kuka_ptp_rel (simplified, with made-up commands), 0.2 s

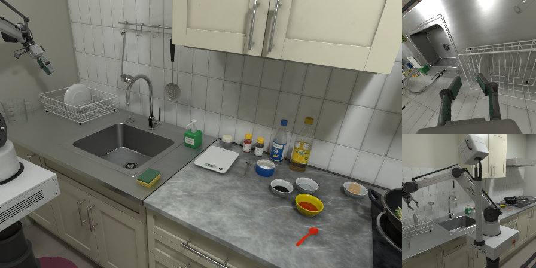R joints -46 38 105 -29 100 50, 620 443 1180, 22 -46 -86, 16 88 -44, 40. Torso joints 370. Base. Camera -351 -1033 1571, 81 39 -44, 46 -89 6

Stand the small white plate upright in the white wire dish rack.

END
